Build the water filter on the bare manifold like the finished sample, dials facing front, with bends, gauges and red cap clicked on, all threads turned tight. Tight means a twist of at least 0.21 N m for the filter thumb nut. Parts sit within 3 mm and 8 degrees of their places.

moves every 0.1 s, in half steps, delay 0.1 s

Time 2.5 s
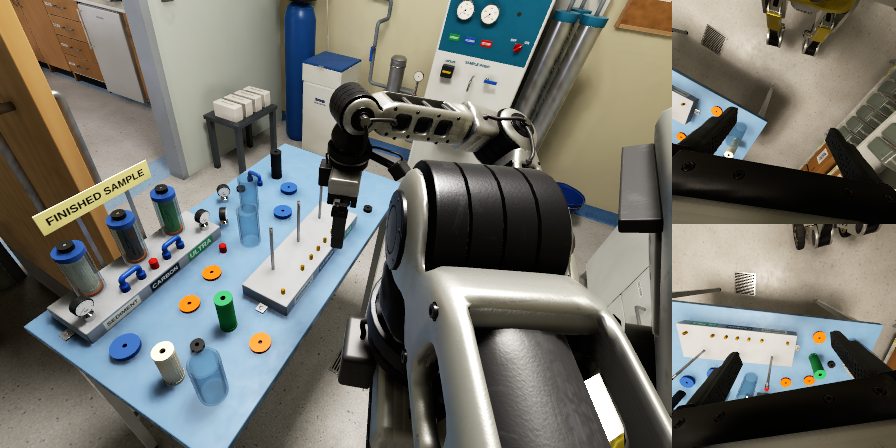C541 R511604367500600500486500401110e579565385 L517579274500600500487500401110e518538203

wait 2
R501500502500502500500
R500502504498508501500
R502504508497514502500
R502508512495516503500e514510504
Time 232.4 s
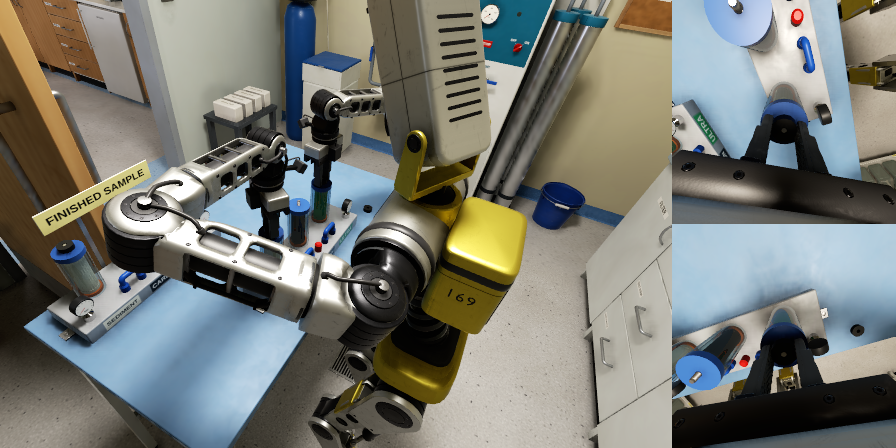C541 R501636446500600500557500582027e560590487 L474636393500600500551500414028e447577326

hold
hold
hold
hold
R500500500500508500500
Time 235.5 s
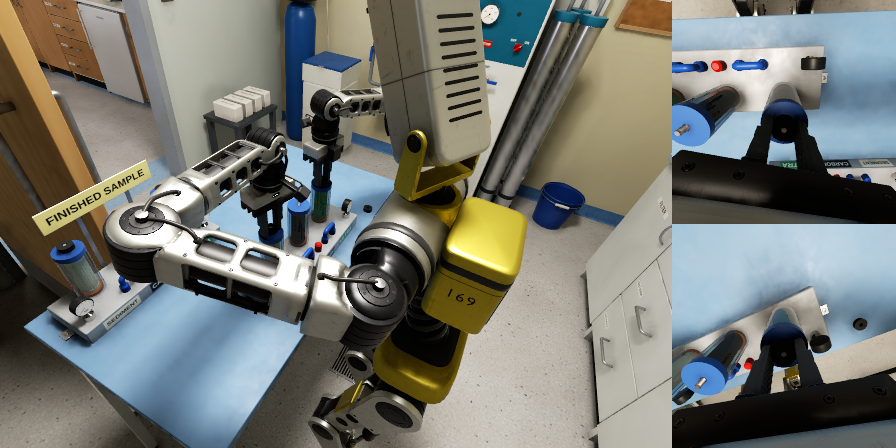C541 R501636446500600500562500579027e560591487 L474636393500600500428500431026e446582326

L500500500500542500500
L500500500500540500500
R500500500500500500500 L500500500500496500500
L500500500500480500500
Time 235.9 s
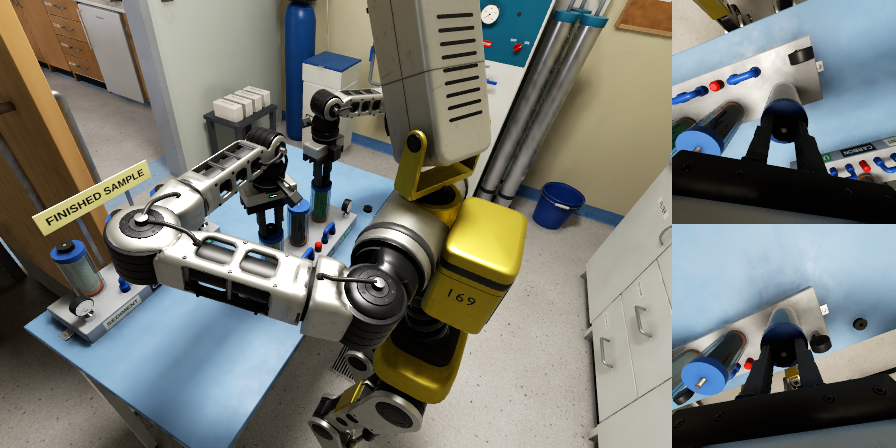C541 R501636446500600500562500579027e560591487 L474636393500600500413500451027e445583326

hold
hold
hold
L500500500500508500500
L500500500500518500500
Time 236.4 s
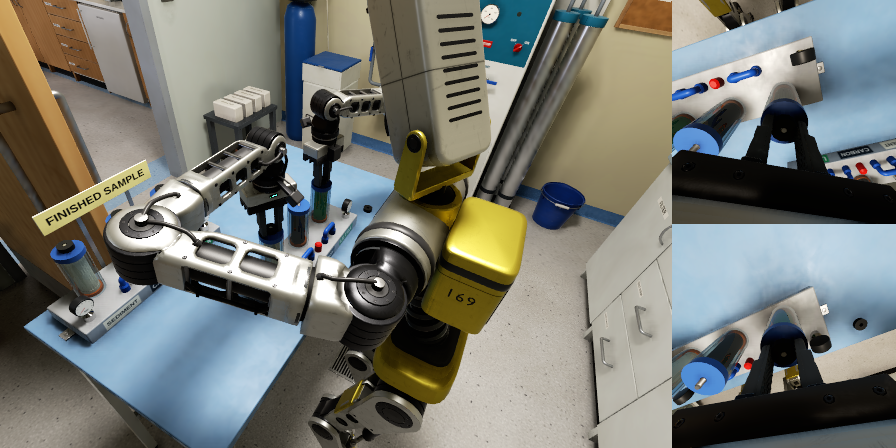C541 R501636446500600500562500579027e560591487 L474636393500600500416500445026e445583326

L500500500500518500500
hold
hold
R500500500500500500512 L500500500500506500512
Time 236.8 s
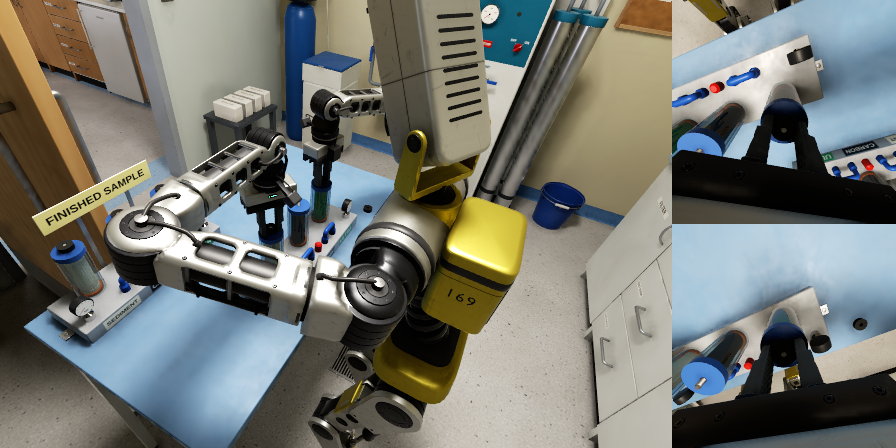C541 R501636446500600500562500579027e560591487 L474636393500600500413500451026e445584326

hold
L500500500500504500500
hold
hold
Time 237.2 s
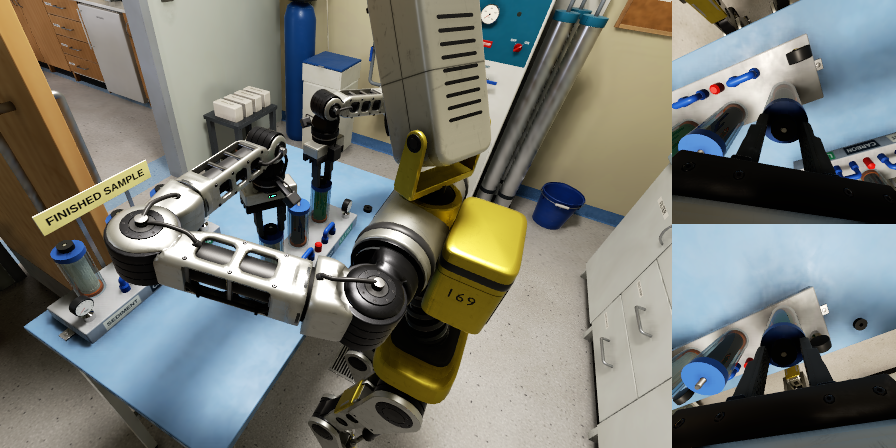C541 R501636446500600500562500579039e560591487 L474636393500600500412500452038e445584326

hold
R500484500 L500484500500496500500
R503468501500498500500 L500466500497490499500
R511458508500490500500 L501458497495472496500
R526460518500482500505 L503456496492452493500
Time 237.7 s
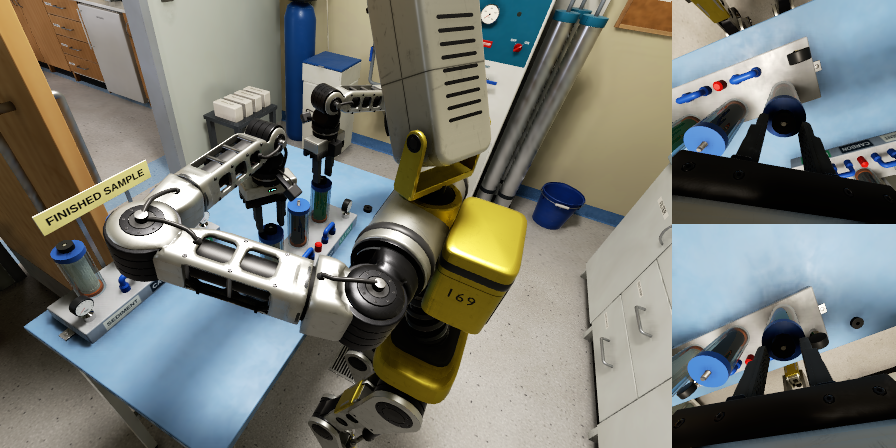C541 R502630447500600500559500581039e561589487 L474630393501600498418500443038e446581327

R548476533500474500500 L496458489491440491500
R567498547500470500500 L491462480492436490500e503476477
R577522551500466500500 L485474469493436488500e500484459
R578538550500464500500 L480488461493436488500e497496449
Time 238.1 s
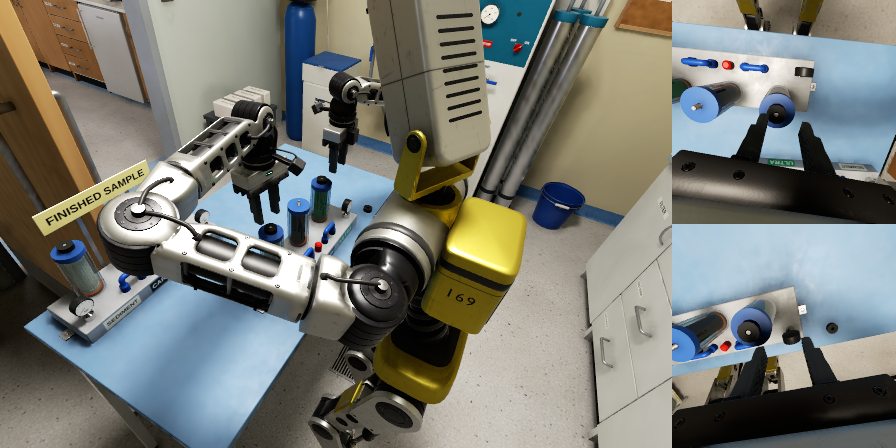C541 R516629456500600500540500592044e579591487 L472622388511599495453501412038e447576322

R574550550500464500500 L478498457495434487500e496506440
R569560546500464500500 L478502457497434486500e499510432
R563568543502464499500 L477506458498434485500e502512430
R556574540502464499500 L476506461499436487500
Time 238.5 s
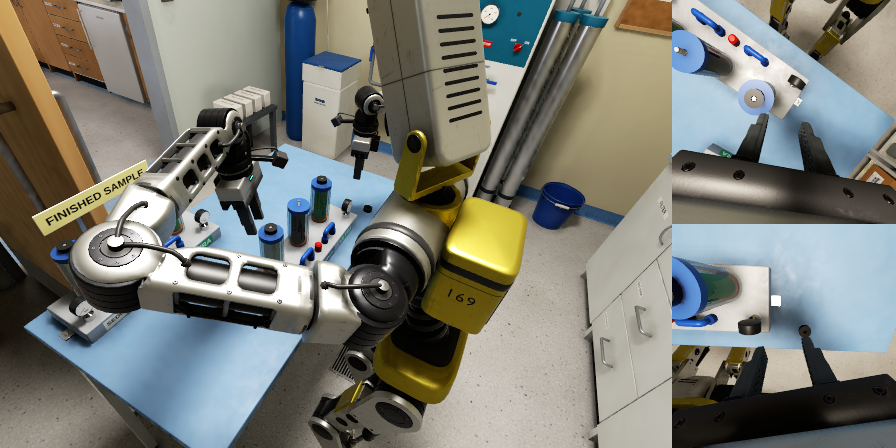C541 R531642466500600500514500599044e602595481 L467622379523597501502501400038e446578307

R548582533500464500500 L476508461502436487500
R540588526500466500500 L474508462504434486500
R526592518500466500500 L472506463505434488500
R512588509500468500500 L472506463508436489500
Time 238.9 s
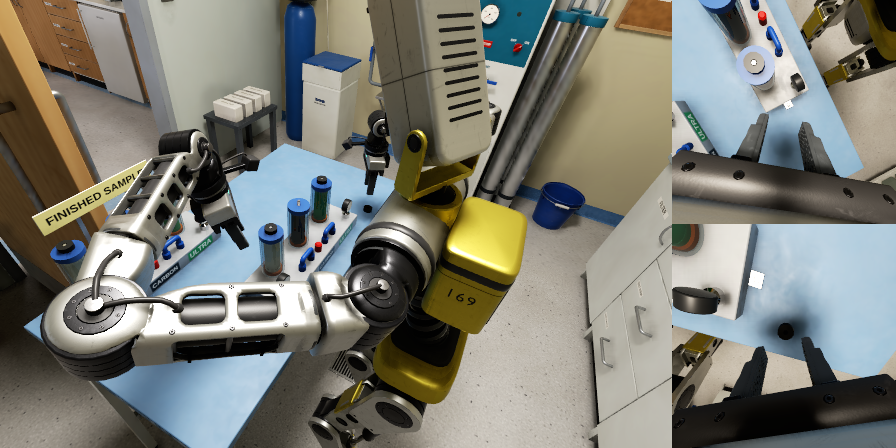C541 R540661472500600500487500599044e611595476 L461624371528595517550500413038e449582290

R504568503500476500500 L473508464508436489500
R500544500500486500500 L471508464509436491500
R500520500 L471506464511436491500e547512424
L472502465510440494500
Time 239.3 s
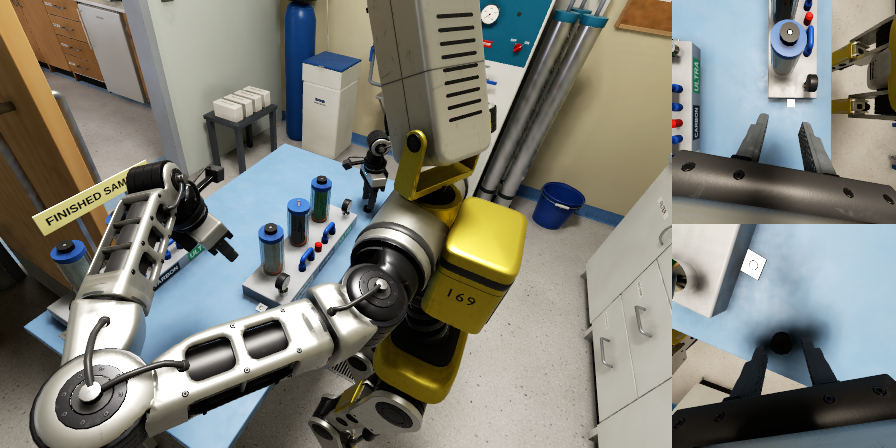C541 R540672472500600499475501597044e609595477 L454625363522590536585500447038e457586273

L476500474509454495500
R500500500 L484500484505470497500
L492500490502484499500
hold
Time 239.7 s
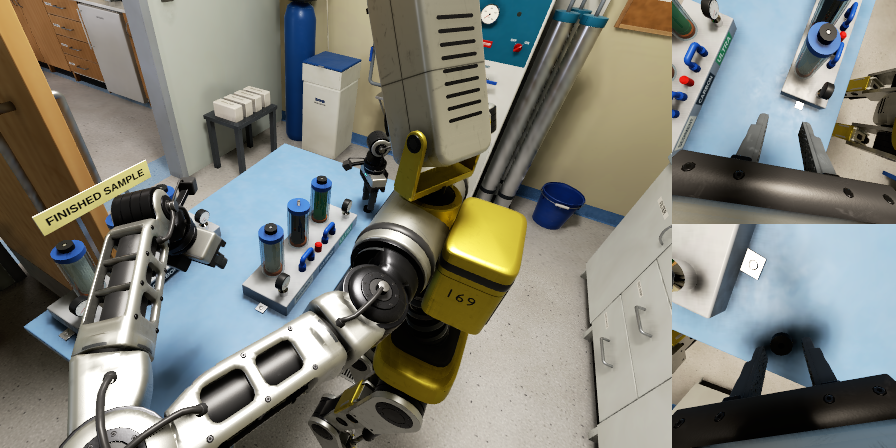C541 R540672472500600499475501597044e609595477 L451625358514588545596500471038e463588265

L500500500
hold
hold
R503504496502502499500
R503510494502504499500
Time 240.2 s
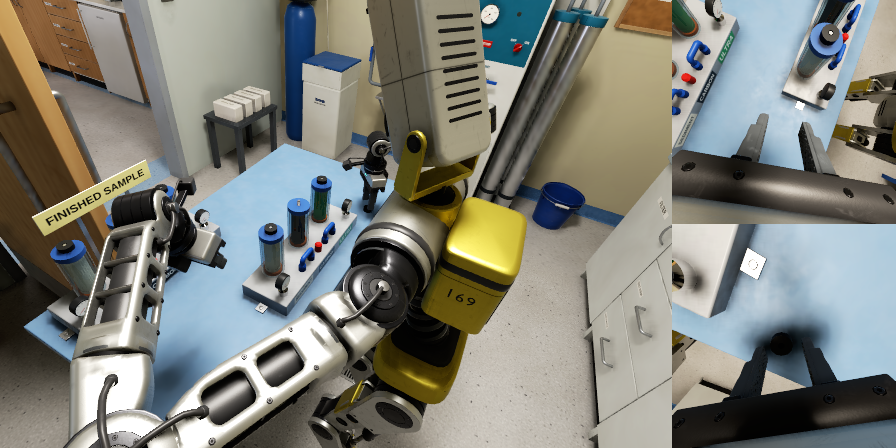C541 R541672472500600500476500597044e609595477 L451625358514588545596500471038e463588265

R503514496
R502518499500500500495
R500522500
R500522500
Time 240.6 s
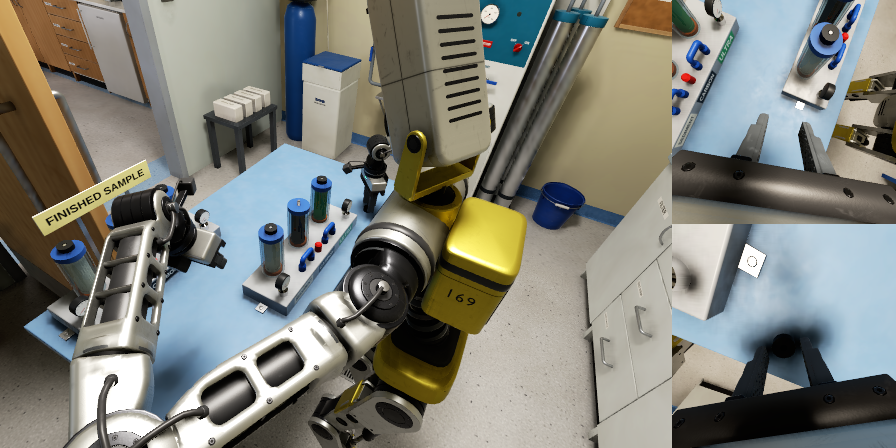C541 R541676471501600500477500597039e608596478 L451625358514588545596500471038e463588265

R500512500
R500504500
hold
hold
R500500500500500500461
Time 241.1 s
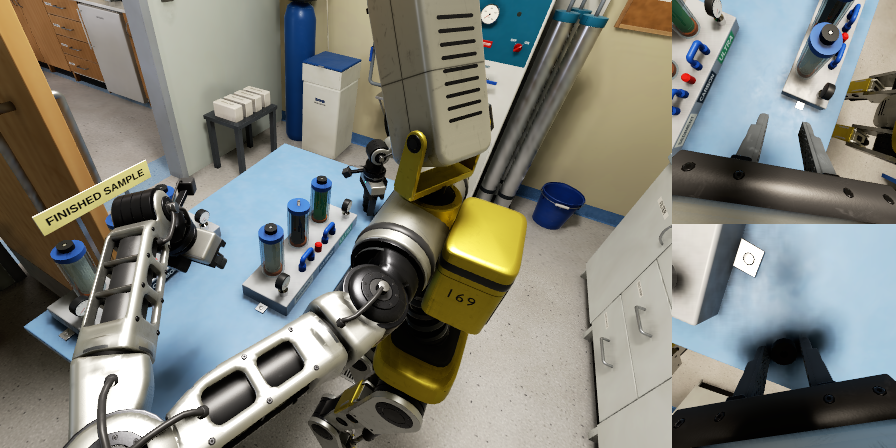C541 R541678471500600500477500597039e607596478 L451625358514588545596500471038e463588265

hold
hold
hold
R500496500
R500482500
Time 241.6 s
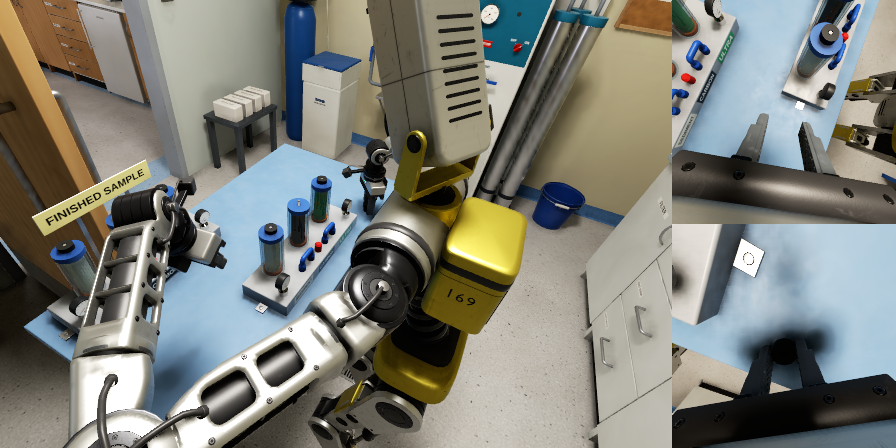C541 R541678471501600500477500597029e607596478 L451625358514588545596500471038e463588265

R500462500500494500500
R500430500500480500500
R500406500500468500500
R499394498500462500500e521500488
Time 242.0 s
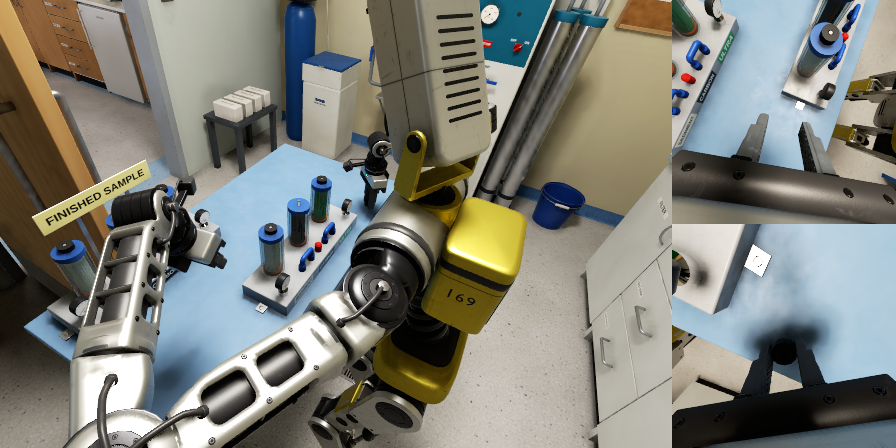C541 R541667471500600500467500594029e612594475 L451625359514588545596500471038e463588265

R494394497500460500500e507504496
R475402489499462498500e475504516
R453412478499462498500
R435426465499460498500
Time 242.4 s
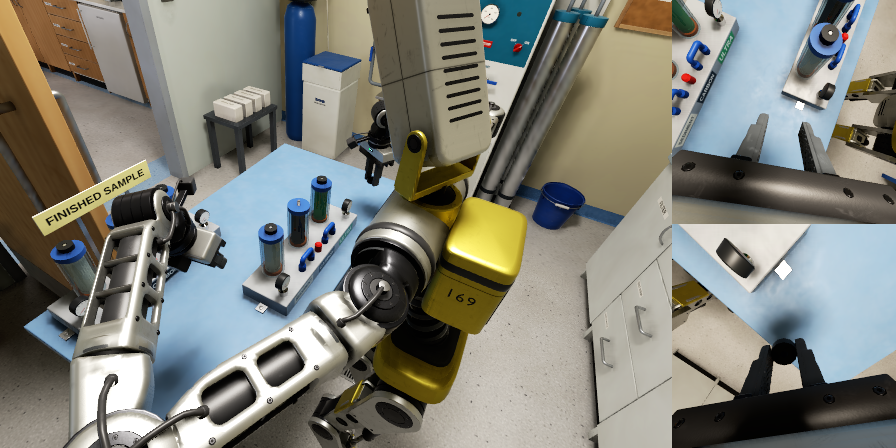C541 R537644469500600500442500581029e607595478 L451625358514588545596500471038e463588265

R422438454500460500500
R414450445500460500500
R416460439500460500500e375482526
R417468434500460500500e377474513
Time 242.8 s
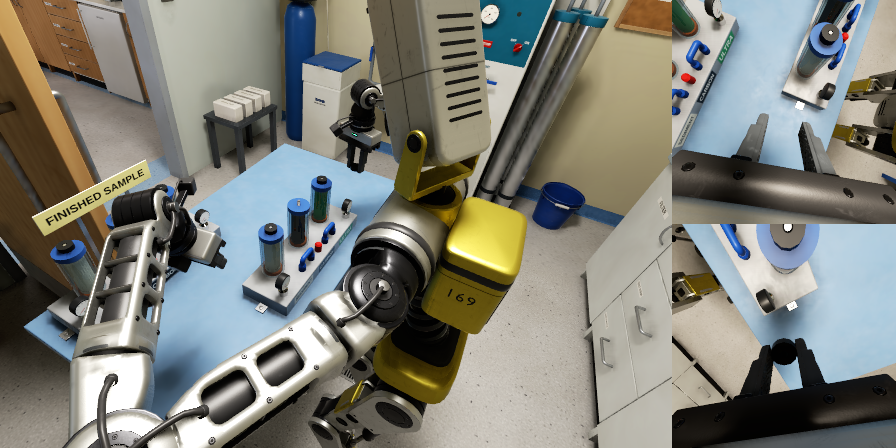C541 R520631459500600500420500559029e581592487 L451625359514588545596500471038e463588265

R420474430500460500500
R423480424498460501500
R427484417498460501500
R431490413499460503500
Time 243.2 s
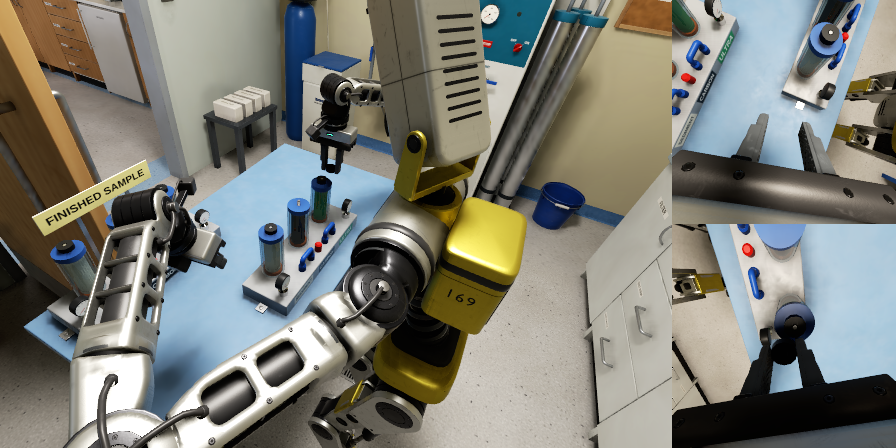C541 R503626443501600500405500532029e554588485 L451625359514588545596500471038e463588265

R437498411501460502500
R449508412500462500500
R461518421498468501500
R476526449498478501500
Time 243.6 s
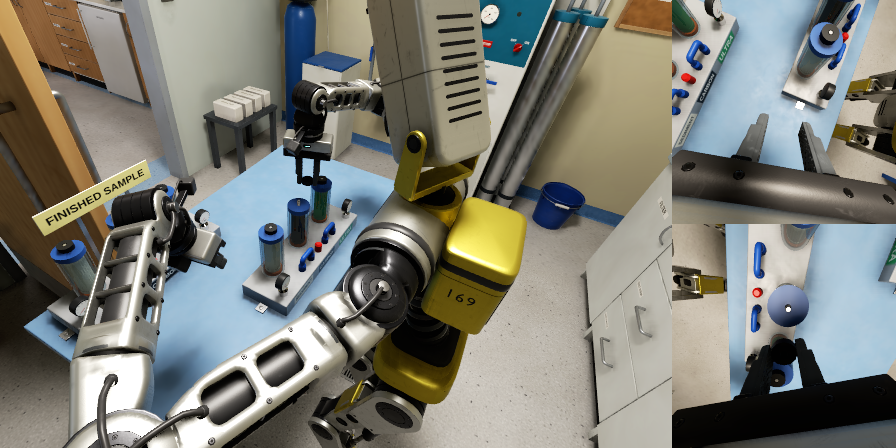C541 R490626424500600501400500503029e533587477 L451625358514588545596500471038e463588265

R490528478498488501500
R499516494
R502506499500498500500
hold
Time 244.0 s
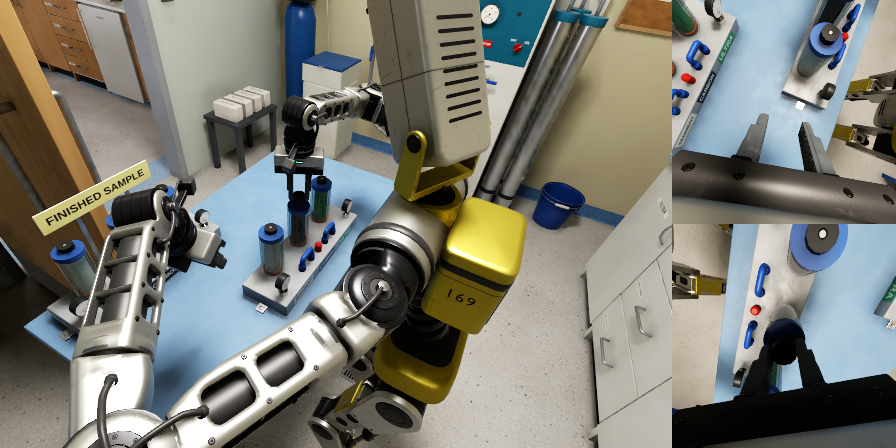C541 R488631419500600500400500495029e530589476 L451625359514588545596500471038e463588265

hold
hold
R498500501
R497502502e504492503
R498506501e504494503
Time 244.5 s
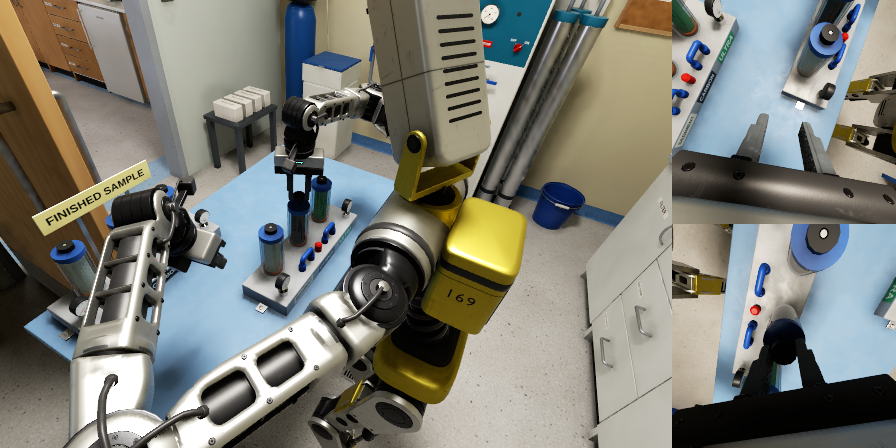C541 R487631419500600500400500495029e531588476 L451625358514588545596500471038e463588265

R501508502e500504500
R501510502e500506500
R500510500
R500510500
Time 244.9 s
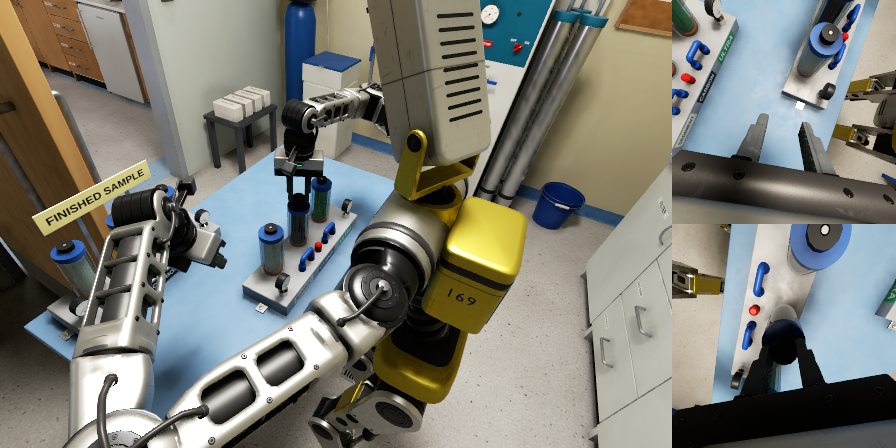C541 R487633419500600500400500495029e531589476 L451626358514588545596500471038e463588265

R500510500
R500510500
R500510500
hold
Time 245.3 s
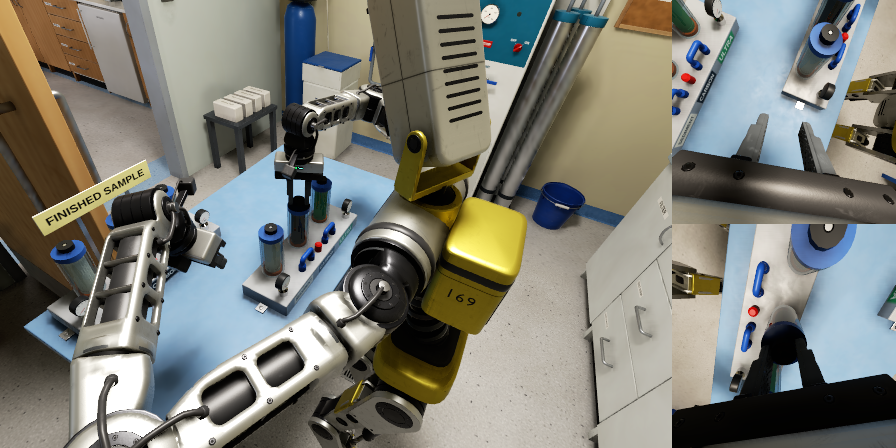C541 R487635419500600500400500495029e531590476 L451625358514588545596500471038e463588265

R500500500
hold
hold
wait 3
R500500500500526500500
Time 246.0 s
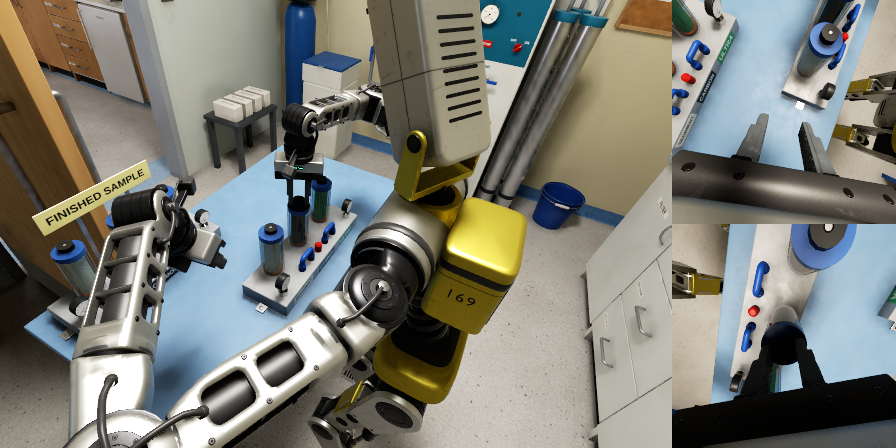C541 R487635419500600500400500495029e531590476 L451625358514588545596500471038e463588265

R500502500500554500500
R500502500500578500500
R500502500498592501500
R500502500498600501500
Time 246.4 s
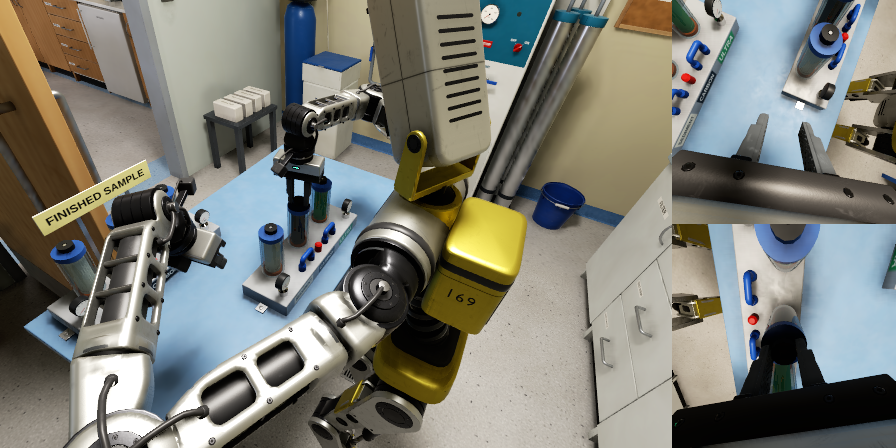C541 R487635419500600500408500539029e531589476 L451625358514588545596500471038e463588265

R500502500500602500500
R500502500500602500500e502486499
R500502500500600500500
R500502500500600500500
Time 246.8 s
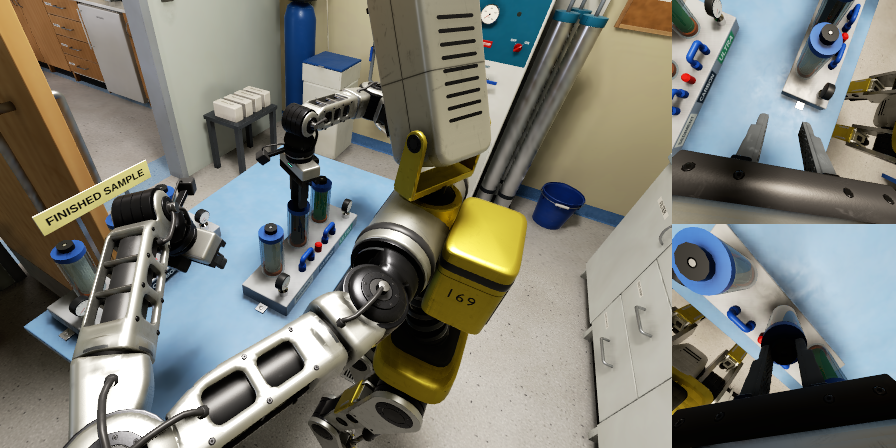C541 R487635419500600500461500592029e532587476 L451625358514588545596500471038e463588265

R500502500500602500500
R500502500500602500500
R500502500500600500500
R500502500500600500500
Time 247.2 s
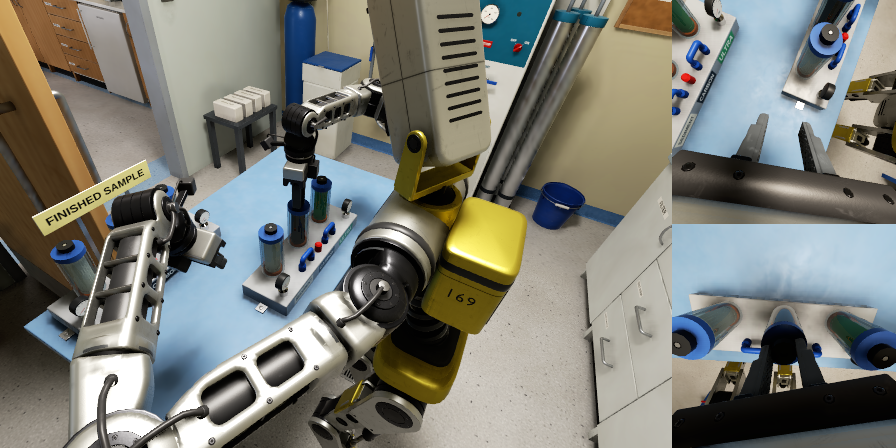C541 R487635419500600500535500594029e532585476 L451625358514588545596500471038e463588265

R500502500500602500500e501486497
R500502500500602500500
R500502500500602500500
R500502500500602500500
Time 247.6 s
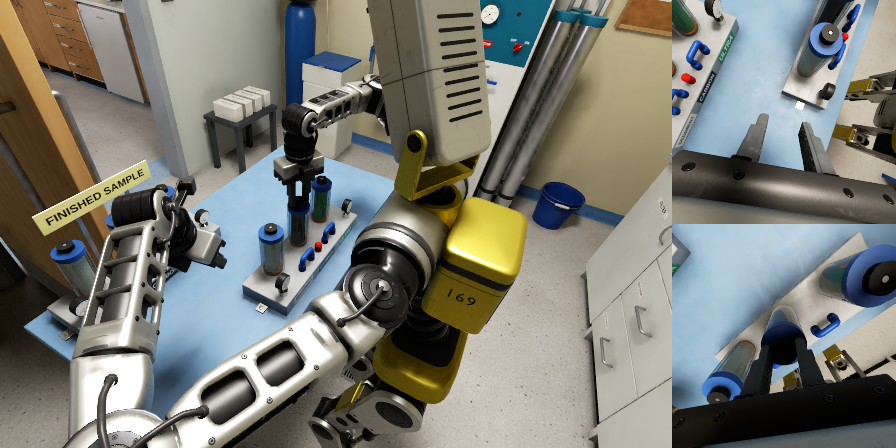C541 R487635419500600500590500543029e532583476 L451625358514588545596500471038e463588265

R500502500500598500500
R500502500500584500500
R500502500500564500500
R500502500500536500500
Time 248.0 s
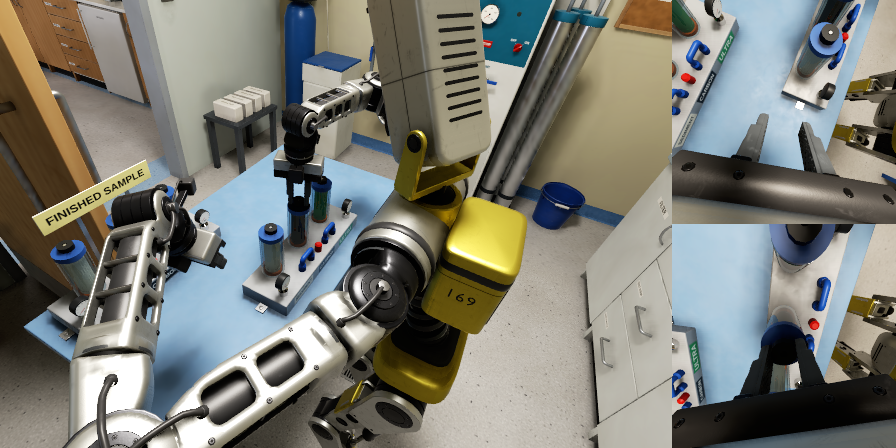C541 R487635419500600500597500476029e533581476 L451625358514588545596500471038e463588265

hold
hold
R500502500500472500510
R500502500500442500500e500500500
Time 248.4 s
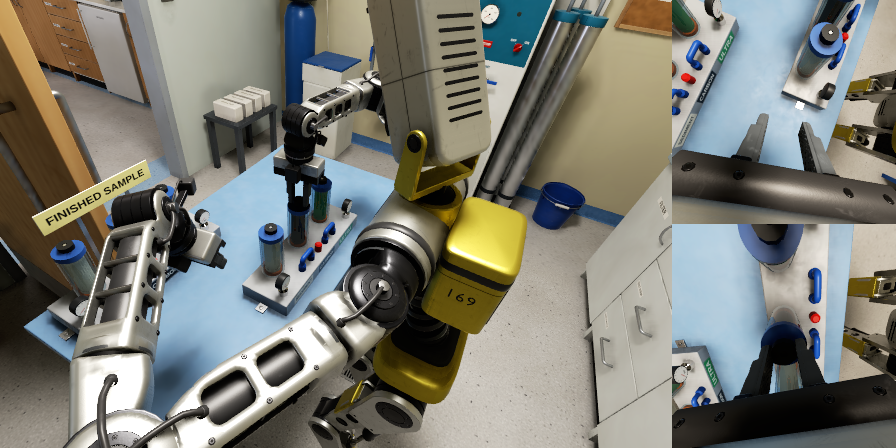C541 R487635419500600500595500469030e533581476 L451625358514588545596500471038e463588265

R500500500500418500500
R500498500500402500500
R500500500500394500500
R498500501501392502500
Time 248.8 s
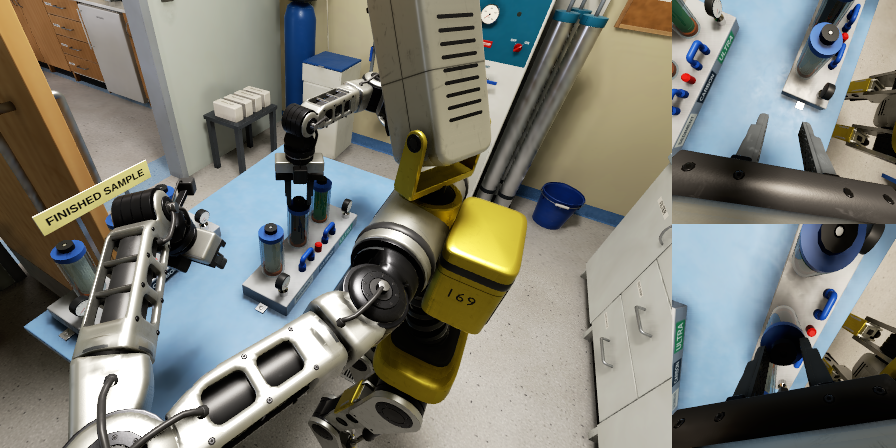C541 R487635419500600500594500533039e532583476 L451625358514588545596500471038e463588265

R500500500500392500500
R500500500500394500500
R500500500500394500500
R500500500500392500500e501504502
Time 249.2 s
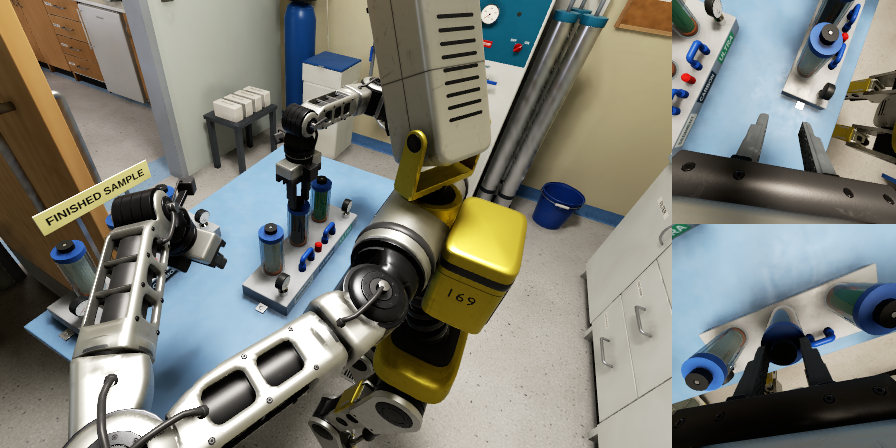C541 R487635419500600500541500591039e532586476 L451625358514588545596500471038e463588265

R500500500500392500500
R500500500500394500500
R500500500500394500500
R500500500500392500500
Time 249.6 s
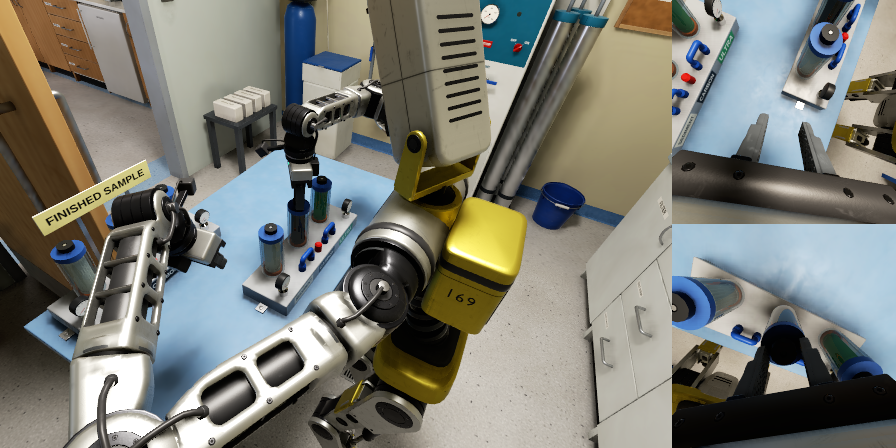C541 R487635419500600500462500593039e531588476 L451625358514588545596500471038e463588265

R500500500500392500500
R500500500500392500500
R500502500500394500500e500502500
R500500500500394500500
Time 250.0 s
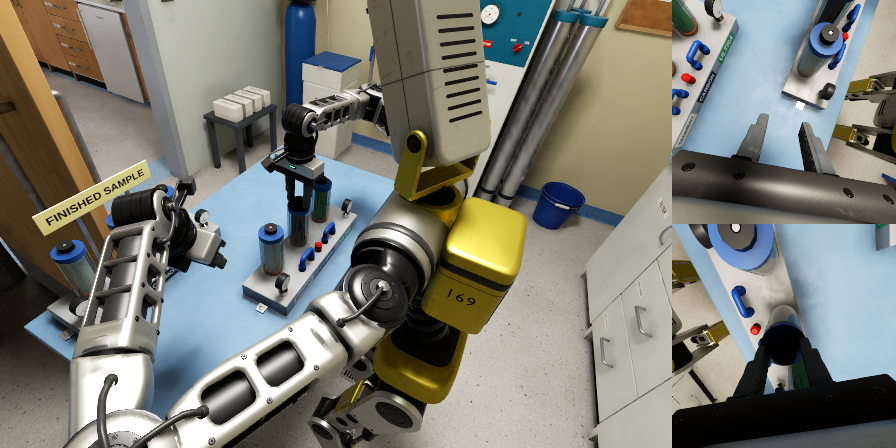C541 R487635419500600500407500536039e531589476 L451625358514588545596500471038e463588265

R500500500500392500500
R500500500500392500500
R500500500500394500500
R500500500500394500500
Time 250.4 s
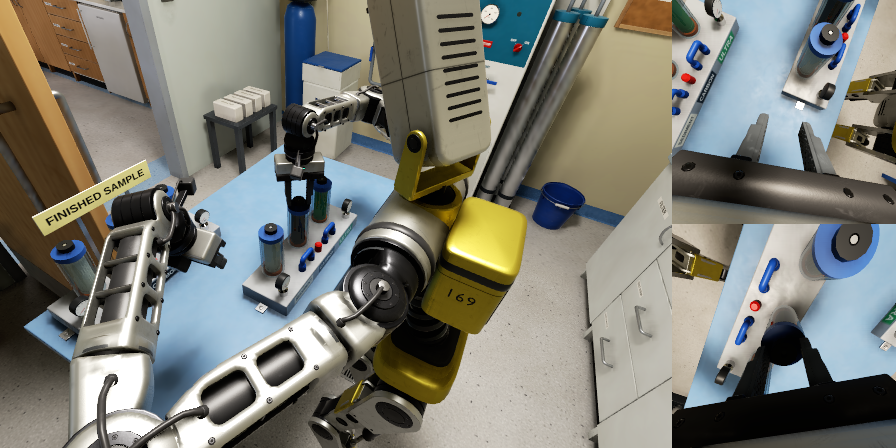C541 R487635419500600500410500457039e531591476 L451625359514588545596500471038e463588265

R500500500500392500500
R500500500500392500500
R500500500500394500500
R500500500500394500500e500502500
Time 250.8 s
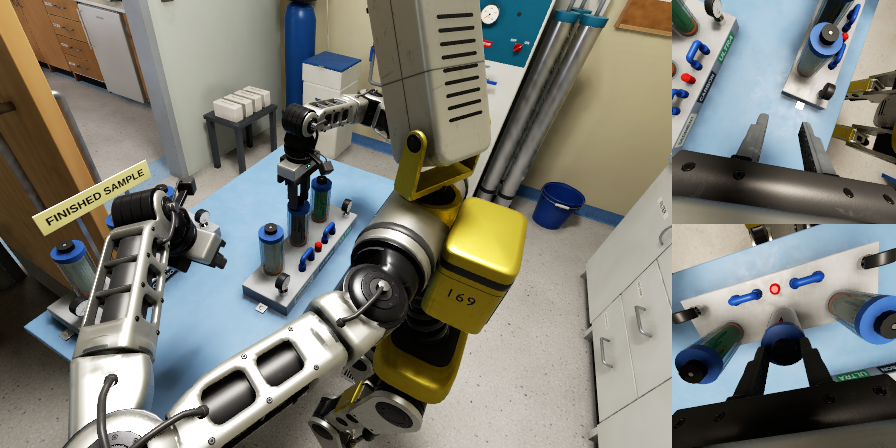C541 R487635419500600500469500405039e530594476 L451625358514588545596500471038e463588265

R500500500502392499500
R500500500503396501500
R500500500500410500500
R500502500500436500461
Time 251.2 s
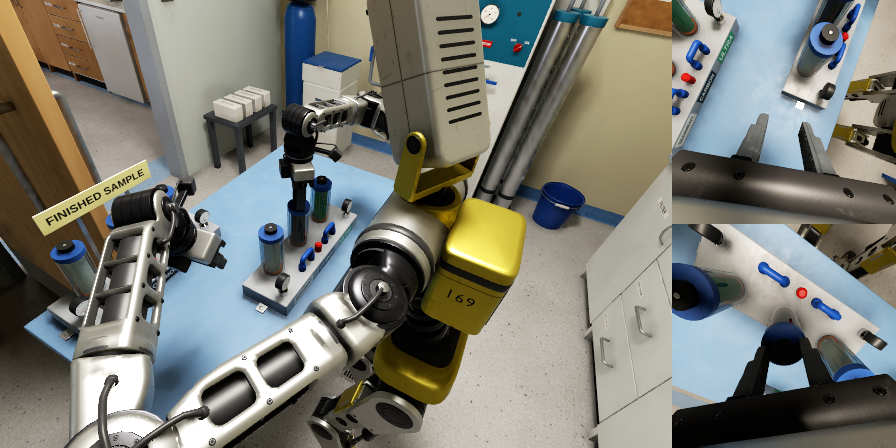C541 R487635419500600500546501411039e530595476 L451625358514588545596500471038e463589265

R500500500500490500500
R500500500500542500500
R500500500500578500500
R500500500500598500500e504486503
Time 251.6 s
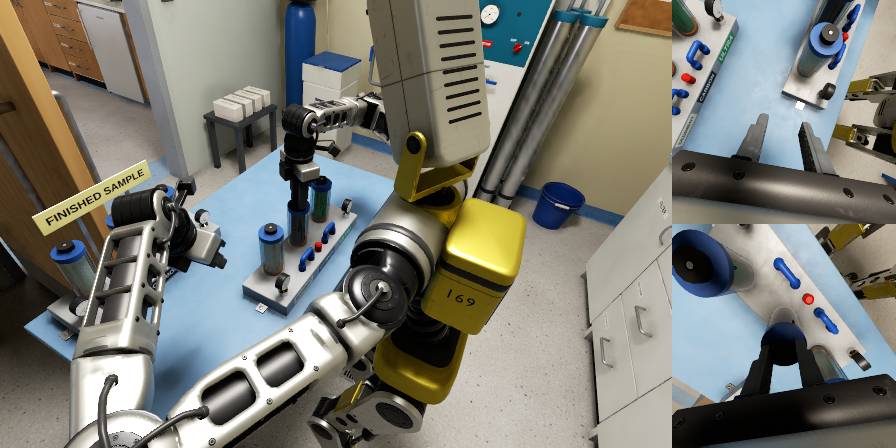C541 R487635419500600500542500409028e530595476 L451625358514588545596500471038e463589265

R500500500500606500500
R498500501500608500500
R498500501500608500500
R498500501500608500500
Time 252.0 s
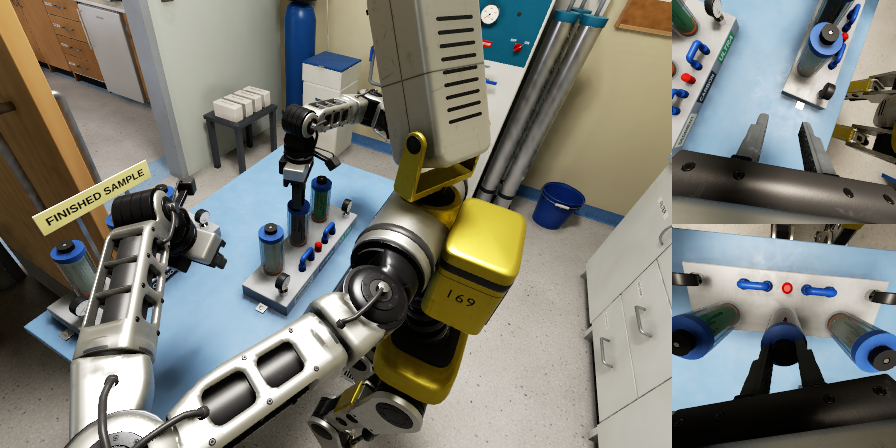C541 R487635419500600500464500407028e530592476 L451625358514588545596500471038e463589265

R498500501500608500500
R498500501501608502500
R498500501501608502500
R498500501500608500500e504488503
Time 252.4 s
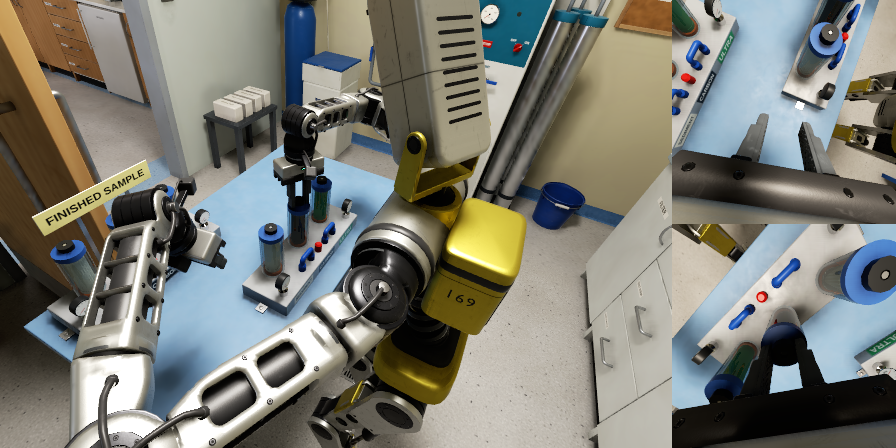C541 R487635419500600500407500462028e530591476 L451625358514588545596500471038e463589265

R498500501501608502500
R500500500501608502500
R500500500500608500500
R500500500501608502500
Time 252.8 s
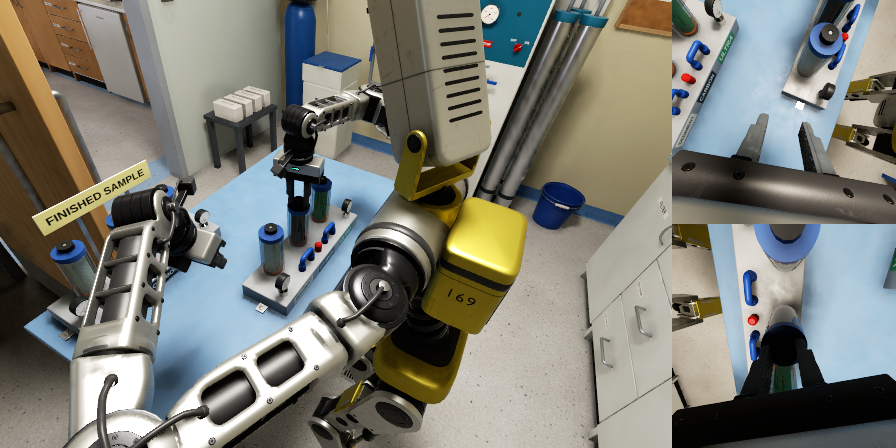C541 R487635419500600500409500542028e531589476 L451625359514588545596500471038e463588265

R500500500501608502500
R500500500500608500500e506484503
R500500500501608502500
R500500500501608502500
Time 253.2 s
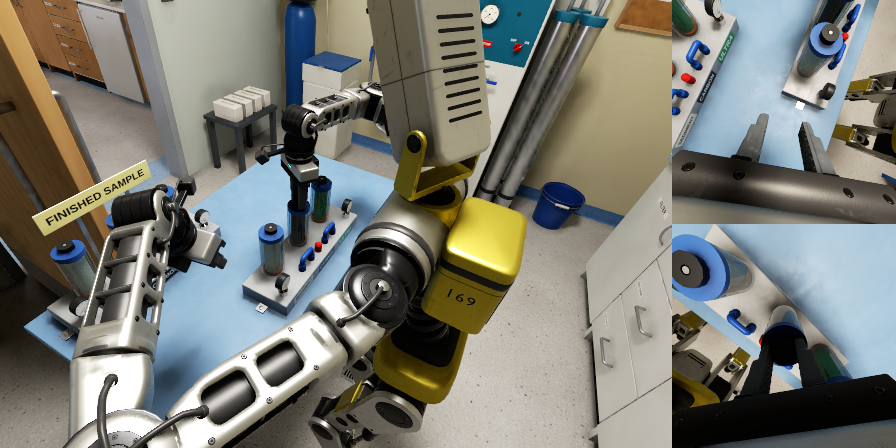C541 R487635419500600500468500595028e532587476 L451625358514588545596500471038e463589265

R500500500500608500500
R500500500500606500500
R500500500500606500500
R500500500500608500500
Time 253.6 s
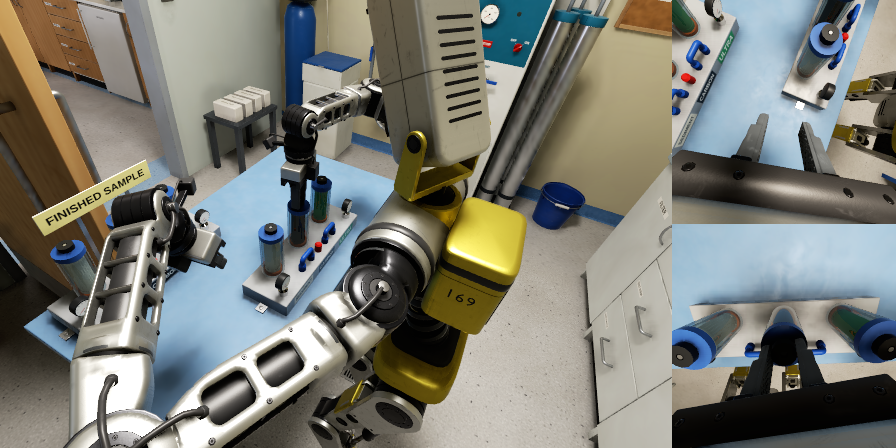C541 R487635419500600500547500588028e532585476 L451625358514588545596500471038e463588265

R500500500500608500500
R500500500500608500500
R500500500500608500500e504482500
R500500500500606500500
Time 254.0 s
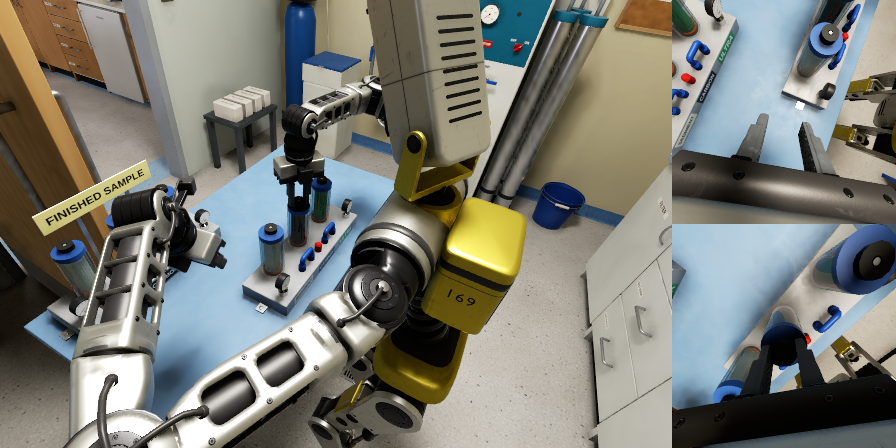C541 R487635419500600500597500526028e532583476 L451625358514588545596500471038e463588265

R500500500500590500500
R500500500500568500500
R500500500500538500500
R500500500500514500500
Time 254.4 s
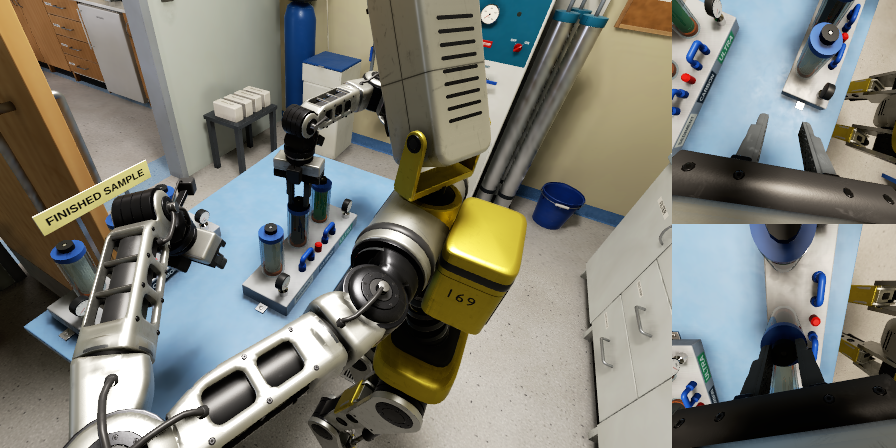C541 R487635419500600500594500467028e533581476 L451625359514588545596500471038e463588265

hold
hold
R500500500500472500510
R500500500500442500500
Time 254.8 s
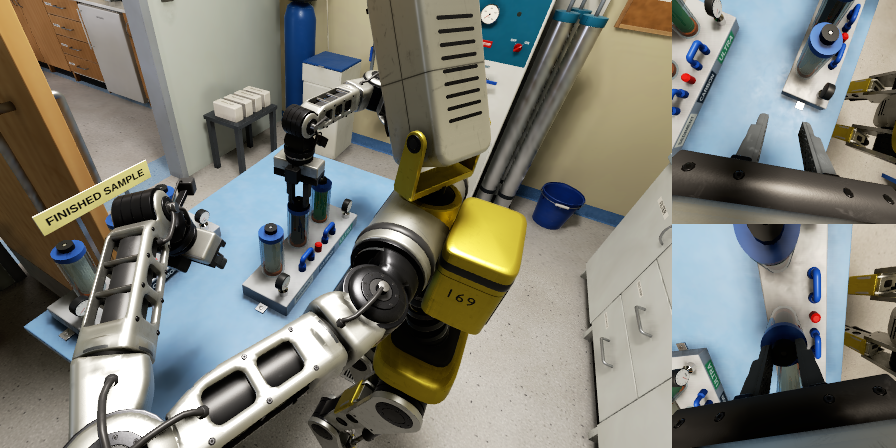C541 R487635419500600500594500467028e533581476 L451625358514588545596500471038e463588265

R500500500500418500500
R500500500500402500500
R498500501500394500500
R500500500500392500500e497506499
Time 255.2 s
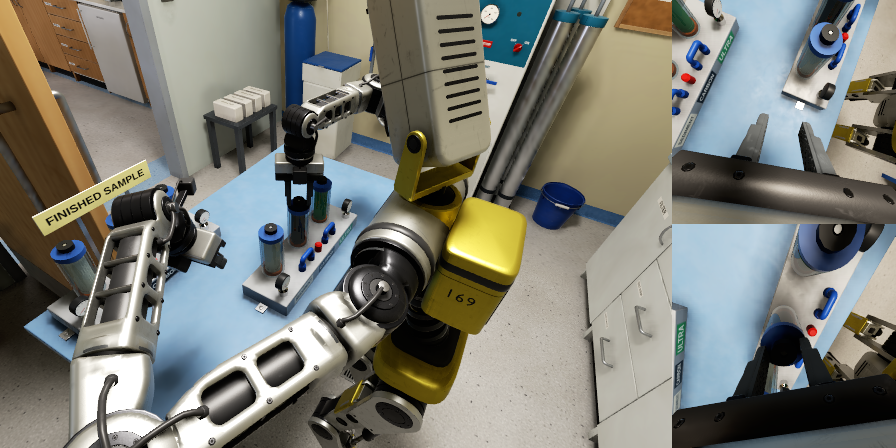C541 R487635419500600500595500531038e532584476 L451625358514588545596500471038e463588265

R500500500500392500500
R500500500500392500500
R500500500500392500500
R500500500500392500500
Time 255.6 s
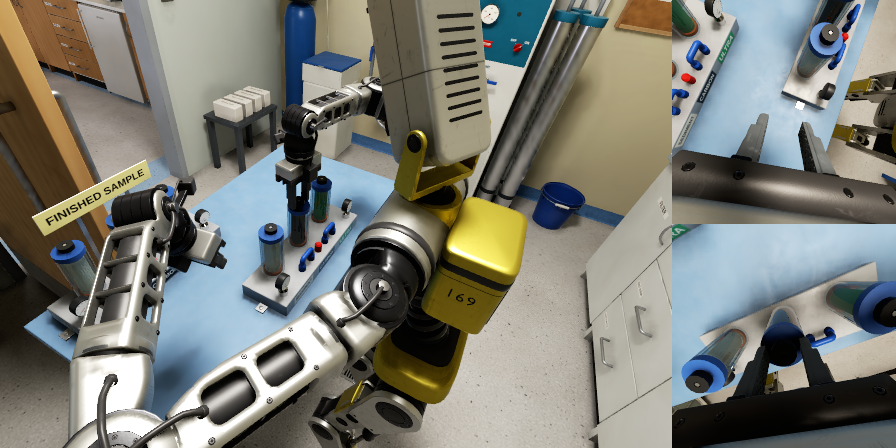C541 R487635419500600500542500591038e532586476 L451625358514588545596500471038e463588265

R500500500500392500500
R500500500500392500500
R500500500500392500500e501504502
R500500500500394500500
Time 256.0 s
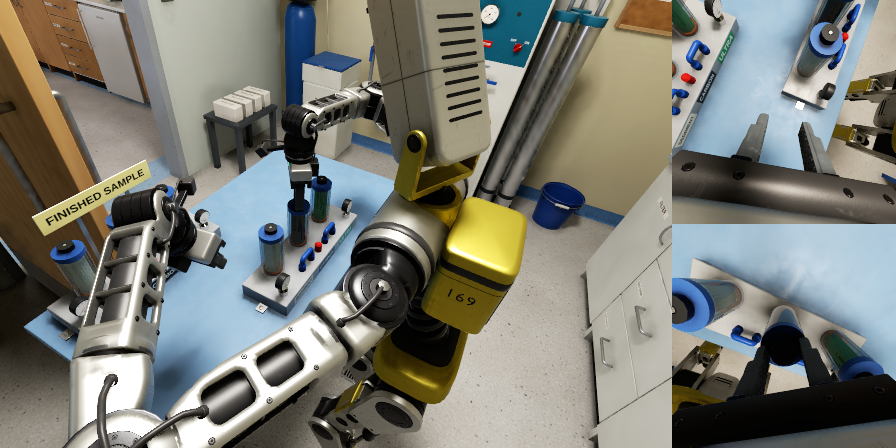C541 R487635419500600500463500593038e531588476 L451625358514588545596500471038e463588265

R500500500500394500500
R500500500500392500500
R500500500500392500500
R500500500500392500500
